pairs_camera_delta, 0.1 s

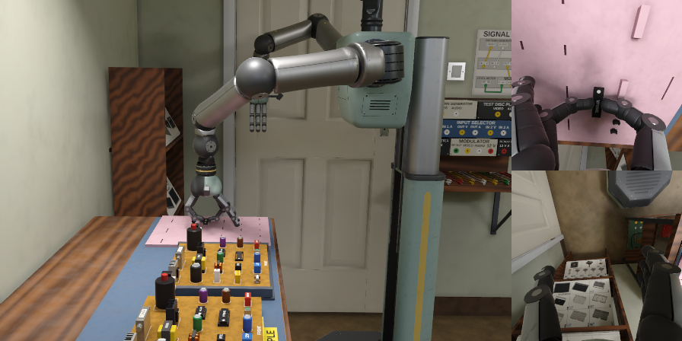R 8 -175 2000, -1 98 19, 0 19 -98, 126, tips 0 -75 145, 23 74 147, 0 74 147, -23 74 147. L -148 155 1531, -2 98 19, -100 -1 -4, 8, tips 0 15 129, 23 -92 138, 0 -11 130, -23 -92 138. Base. Camera 1237, 1 -98 -19

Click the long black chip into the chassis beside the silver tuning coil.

R: position x=+0 y=+0 z=+0 | L: position x=+10 y=-22 z=-32 rotation rx=-0.1 ry=+0.5 rz=-0.1 grip=-8 thumb thumb_x=+0 thumb_y=-1 thumb_z=-1 index index_x=+0 index_y=+0 index_z=+0 middle middle_x=+0 middle_y=+3 middle_z=-1 ring ring_x=+0 ring_y=+0 ring_z=+0 | base forward=+0 left=+0 turn_left=+0.0
